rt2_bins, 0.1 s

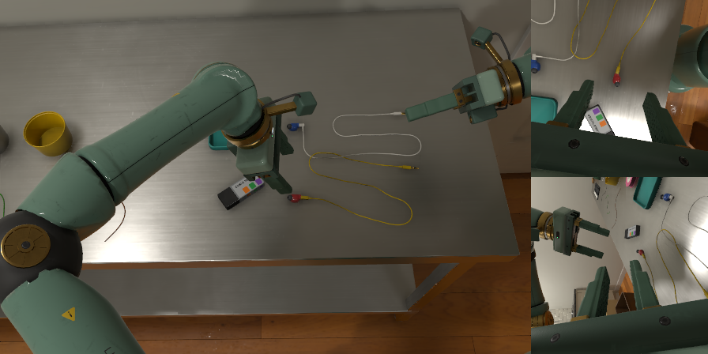R 592 -60 151, -7 95 -30, 47 -24 -85, 26. L 533 155 122, -6 -35 -93, -99 15 0, 60. Camera 178 182 811, 44 1 -90, -9 -99 -5

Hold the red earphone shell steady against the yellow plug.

1 128 128 128 128 128 128 195 128 128 128 128 128 128 115
